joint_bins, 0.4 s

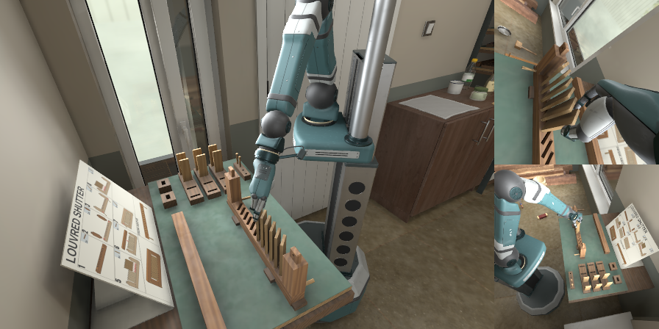R joints -70 22 122 -2 -14, 235 488 162, 15 -2 -99, 16 99 1, 25, tips 16 19 125, 15 73 125, 7 45 62. Torso joints 652. Base. Camera 146 1014 649, 18 -83 -53, -98 -18 -5

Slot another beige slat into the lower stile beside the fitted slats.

128 127 128 129 128 78 127 129 128 128 129 128 128 128 135 128 128 128 128
